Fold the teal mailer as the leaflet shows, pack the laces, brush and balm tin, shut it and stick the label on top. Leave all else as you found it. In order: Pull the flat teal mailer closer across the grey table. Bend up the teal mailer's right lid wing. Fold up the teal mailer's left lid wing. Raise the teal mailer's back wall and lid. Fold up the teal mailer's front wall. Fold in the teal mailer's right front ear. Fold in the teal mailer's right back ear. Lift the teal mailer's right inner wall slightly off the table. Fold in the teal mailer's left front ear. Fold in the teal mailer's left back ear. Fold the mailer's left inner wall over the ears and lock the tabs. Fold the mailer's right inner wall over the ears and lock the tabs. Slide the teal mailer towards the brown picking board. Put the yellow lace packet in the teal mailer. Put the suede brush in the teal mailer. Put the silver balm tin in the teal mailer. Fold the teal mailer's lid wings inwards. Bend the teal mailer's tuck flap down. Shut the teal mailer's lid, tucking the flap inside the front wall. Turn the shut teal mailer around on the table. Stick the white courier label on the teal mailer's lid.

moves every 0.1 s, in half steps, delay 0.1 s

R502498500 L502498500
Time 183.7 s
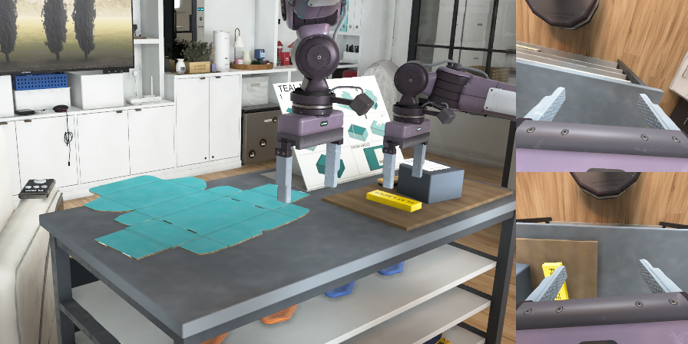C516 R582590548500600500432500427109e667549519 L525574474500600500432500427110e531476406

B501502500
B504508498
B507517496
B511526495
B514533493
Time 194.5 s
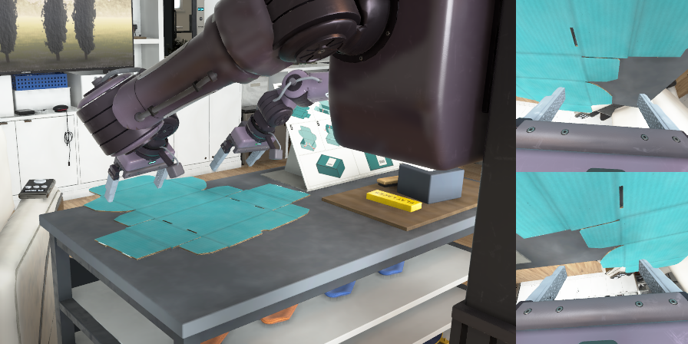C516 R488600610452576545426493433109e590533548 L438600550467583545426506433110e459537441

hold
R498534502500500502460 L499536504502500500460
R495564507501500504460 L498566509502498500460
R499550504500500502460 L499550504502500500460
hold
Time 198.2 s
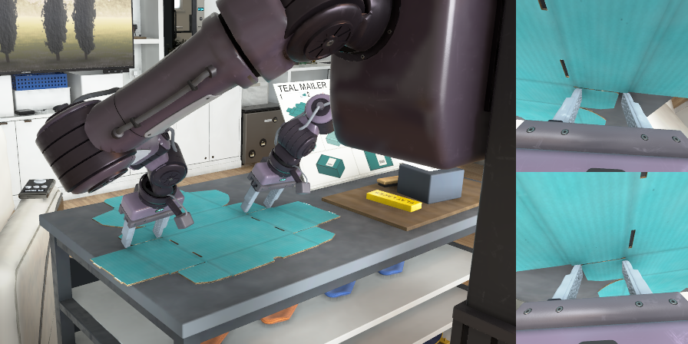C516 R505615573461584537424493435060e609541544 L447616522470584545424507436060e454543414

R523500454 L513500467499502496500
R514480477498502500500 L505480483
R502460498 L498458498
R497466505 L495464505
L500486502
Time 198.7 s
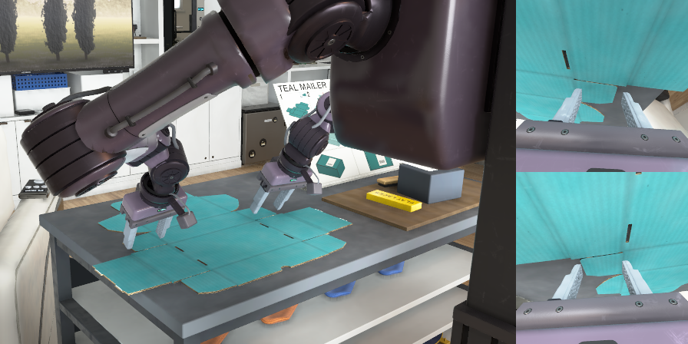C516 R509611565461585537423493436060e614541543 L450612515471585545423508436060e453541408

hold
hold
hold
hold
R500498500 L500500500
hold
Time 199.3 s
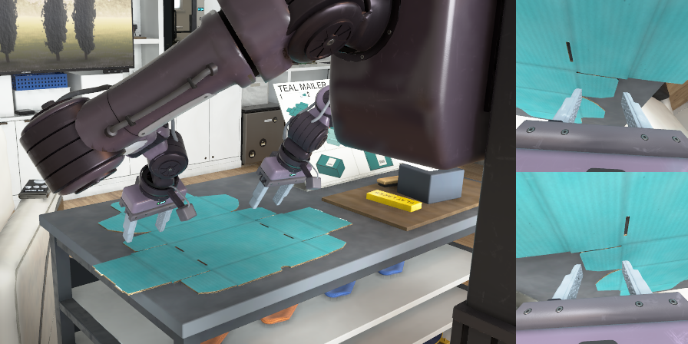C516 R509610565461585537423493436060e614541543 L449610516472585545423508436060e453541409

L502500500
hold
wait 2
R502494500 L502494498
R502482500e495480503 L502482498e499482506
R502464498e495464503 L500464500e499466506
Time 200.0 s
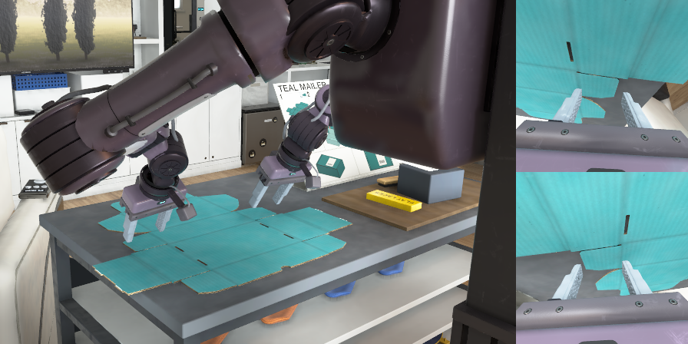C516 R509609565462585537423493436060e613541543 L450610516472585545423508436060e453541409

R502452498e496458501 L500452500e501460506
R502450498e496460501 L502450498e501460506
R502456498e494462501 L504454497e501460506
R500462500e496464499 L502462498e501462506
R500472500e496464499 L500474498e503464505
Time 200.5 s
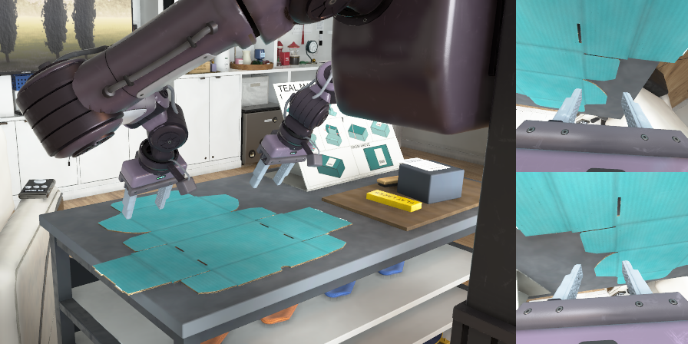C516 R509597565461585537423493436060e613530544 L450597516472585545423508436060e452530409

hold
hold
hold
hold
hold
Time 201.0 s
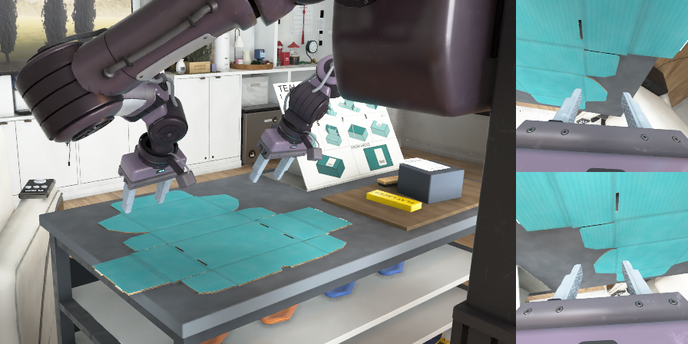C516 R509595565461585537423493436060e613525544 L449595516472585545423508436060e453526409

R492508532504500499500 L535498519500500502500
R484520569505500497500 L562502542
R482526581505500497500 L544514564499500504500
R482524581507500496500 L510522580499500506500
R480522580507498496500 L495526583499500506500e524502585
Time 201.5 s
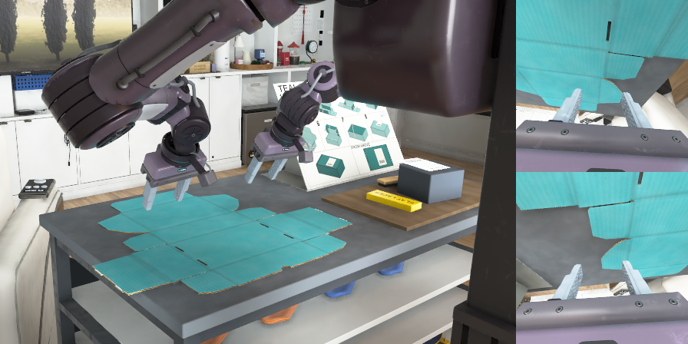C516 R505599580463584540423497436060e608525544 L457597527469584544423506436060e456530418

R479522578507500496500 L490526582500500508500e526496586
R481522577510500498500 L488526580502500508500e532494587
R483524573508500498500 L490530578502500508500
R486538560505500497500 L492546559
R488550541506500499500 L495562536501500504500
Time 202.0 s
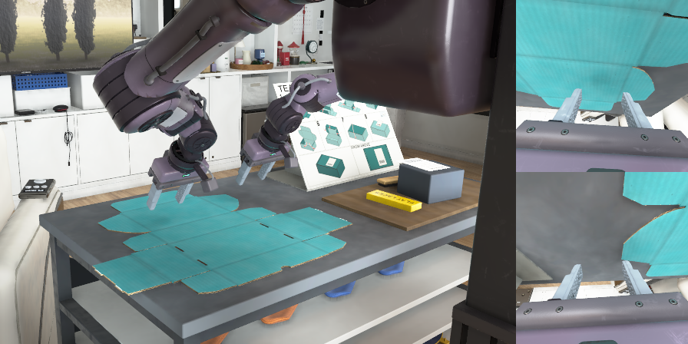C516 R500607602466582545423503436060e595525544 L455607550464582544423500436060e464530441

R495548517504500499500 L495552513
R500534500 L498532498
R496516489 L501514494
R490506484 L501510494
R486506481
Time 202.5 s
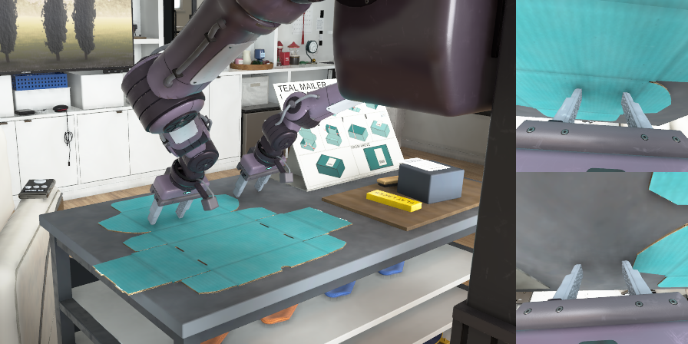C516 R498616606466581548423505437059e585527541 L454616553462581545423500436060e472531448

R483504479
R483498479
R487492484e490492502
R489482488
R487470484
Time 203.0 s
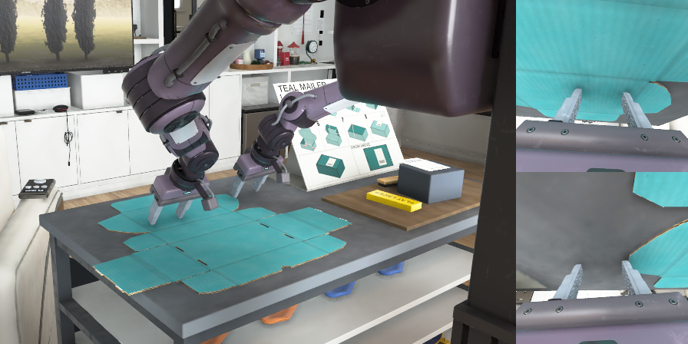C516 R497615604467582548423506437059e583527541 L454616553462581545423500436060e472531448

R481462479
R476458474
R469460470
R469466468
R486476482
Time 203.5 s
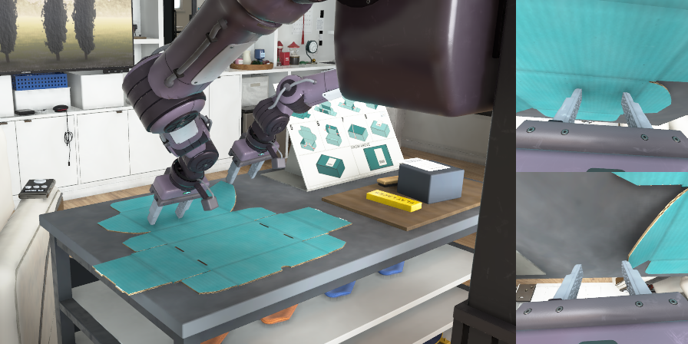C516 R493605602468581548423506437058e585525543 L454616553462581544424500435060e472531448

R503488495 L499504496
R491494475 L488476490
R466494446 L470446482498500500500
R456498427498500502500e473508487 L441450469498500502500e462476475
R460504425498500502500 L417478456e465476477
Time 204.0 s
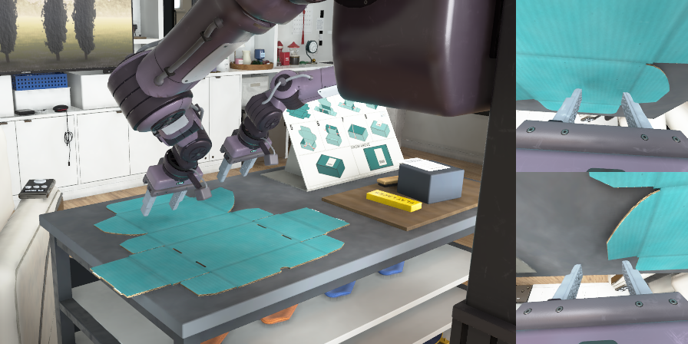C516 R487603594466582547423505436060e585525543 L449609551462582544423499436060e468530445

R462508426498500502500 L407494454498500502500
R462510426496500503500 L407496458498500502500
R463510428497500505500 L409496458496500503500
R466514434 L411498455
R475536450498500502500 L425516463498500502500
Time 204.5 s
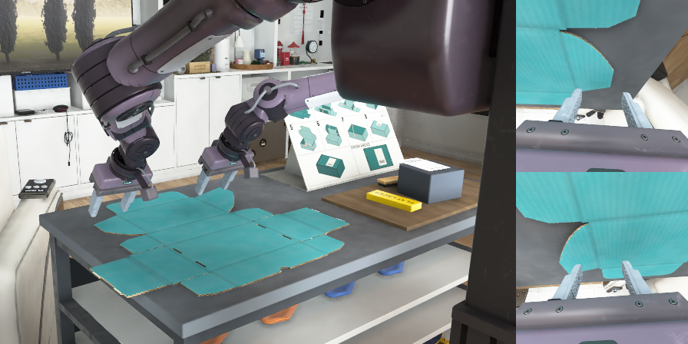C516 R477605576464582545423501436060e580529538 L426608541460582542423496436060e459525437

R486554470 L441536471
R495550487 L470540486
R501532496 L493532495
R504514499 L511516504
L516506507
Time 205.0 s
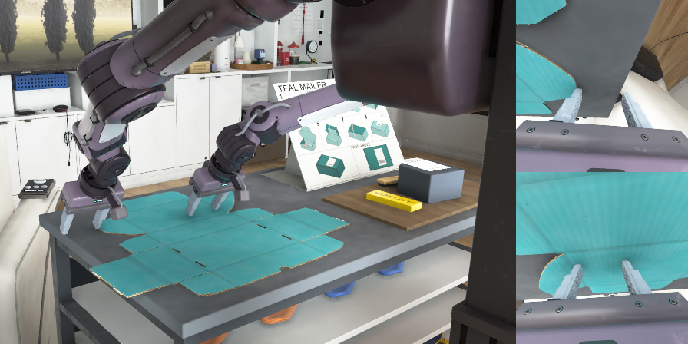C516 R473615569463581545423500436059e574533532 L413615535460581542423495436060e460526438

R506512499 L521506512
L524504515
L524500515
L519492512e500492510
L521480512
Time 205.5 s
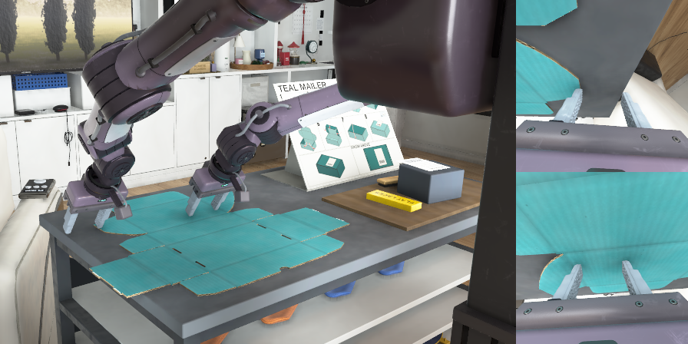C516 R473615569463581545423500436059e574533532 L414615536458581541424494435059e462527440

R505512497498498498500 L516472509
R506512499e489494498 L509464506
L515460511
L522462518
L522468516
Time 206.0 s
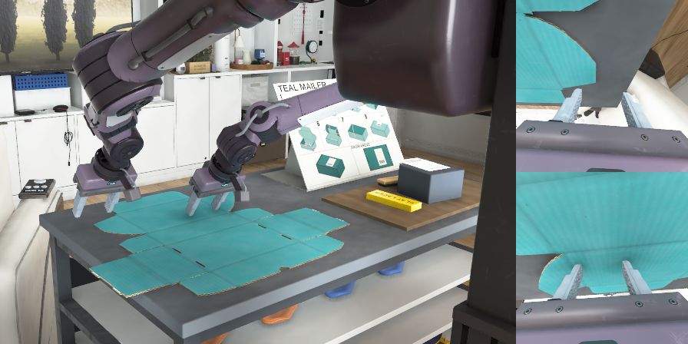C516 R473615569463581545423500436059e573532532 L419607539460582542423495436060e459524439

L505476503
R506512499 L485482485
L479480480507500492500
L485476487513500485500
L492484493510500488500
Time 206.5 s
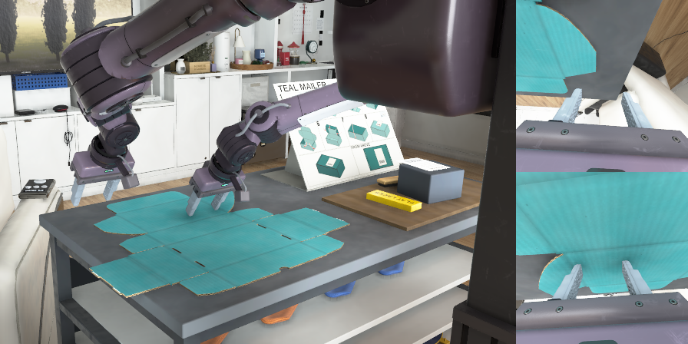C516 R473615569463581545423500436059e573532532 L418601539461582543423498436060e456522435

hold
L502500500
L502500500500500500500
R506506499 L499502496
R504478497 L486520481495500507500
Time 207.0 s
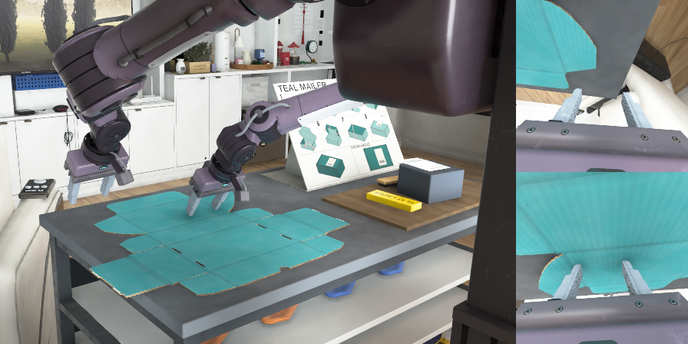C516 R473615569463581545423500436059e573532532 L417599538466582547423505436060e455522432

R503452493 L475542466490498512500
R496472489500498500500 L481554467490498512500
R495518485500496500500 L492556479495498507500e517512525
R498536488 L498550488
R502530498 L500534498498500502500
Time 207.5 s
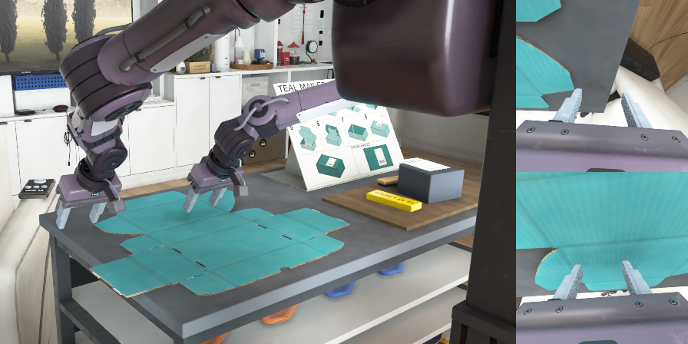C516 R472614566463582543424500435060e574532533 L412613531459582541424495435060e457525433

R502514498 L509518502
R504510497 L514504509
L514498509
L515496511
L510492508
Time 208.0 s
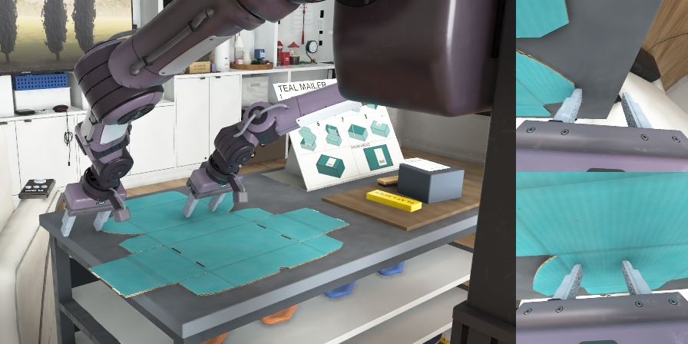C516 R471615566462581544424500435059e573533532 L414616533458582540424494435060e460526437

L510486508
L512476510
L515470511
L519464514
L524460519
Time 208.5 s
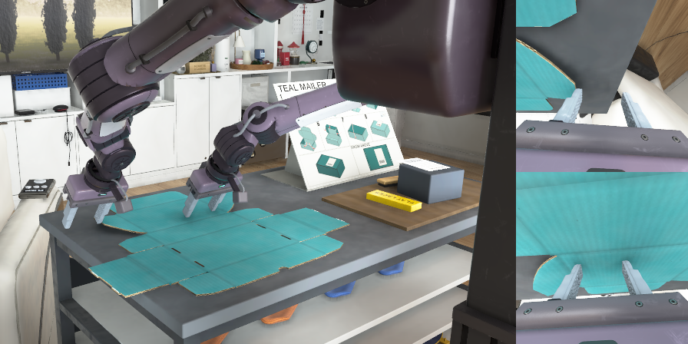C516 R471615566462581544424500435060e573533532 L414611534458582540425493434059e458525436

L532460524
L532464526
L517476511
L496484493503502495500
L485482485508502490500
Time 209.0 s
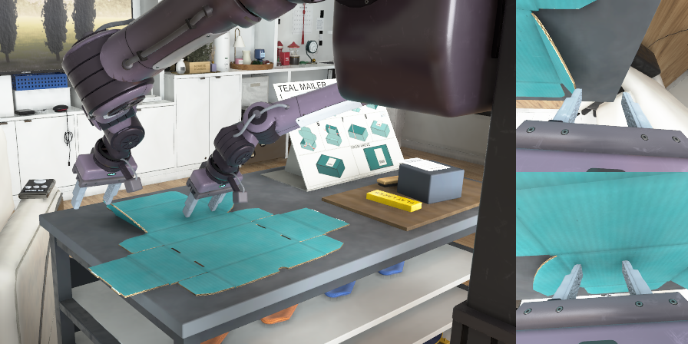C516 R471615566462581544424500435060e573533531 L418602537458581540425494434060e457523435

L483474485513500485500e482488473
L492482491510500488500
hold
L502498502502500500500
L502498500
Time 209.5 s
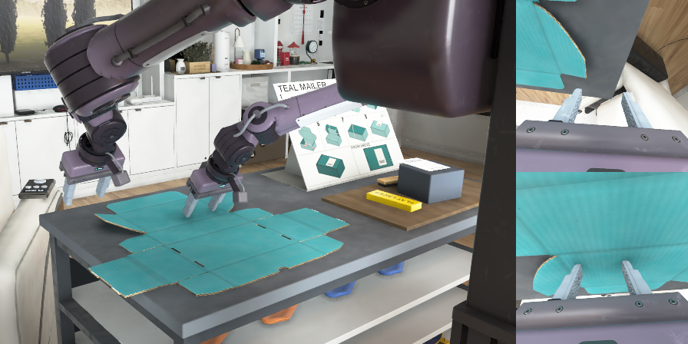C516 R471615566462581544424500435060e573533532 L415599535466582546424505435060e453522430

hold
L505500503
L527508523505500495500
L550518543510502488500
L547536537510502488500
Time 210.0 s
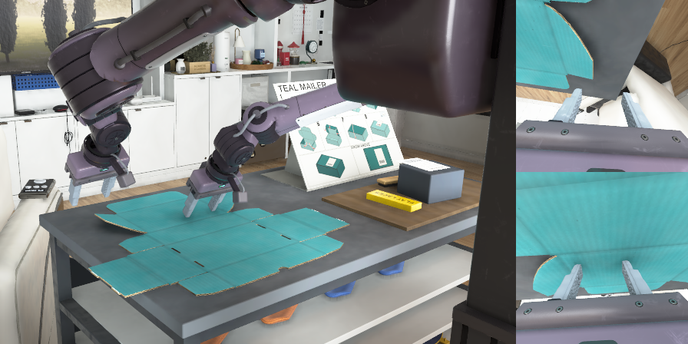C516 R471615566462581544424500435060e573533532 L419600538468581549424509435060e454523430

L530548524510500490500
L517554511509500492500
L509546506507500492500
L512526508505500495500
L517502513505500495500
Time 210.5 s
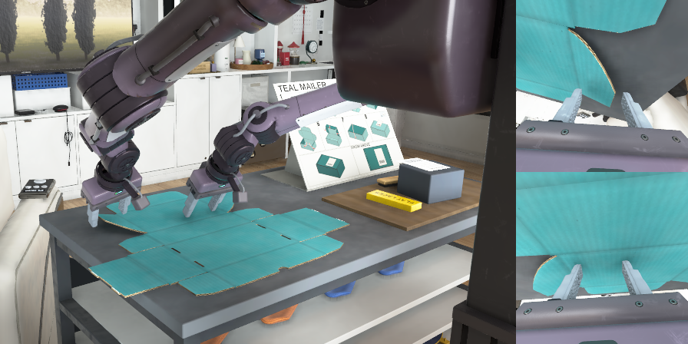C516 R471615566462581544424500435060e573533532 L425612543475580554425520436060e461528436

L517482511508500490500
L512470508512500487500
L512468508e491490498
L519470512501500496500
L527472521
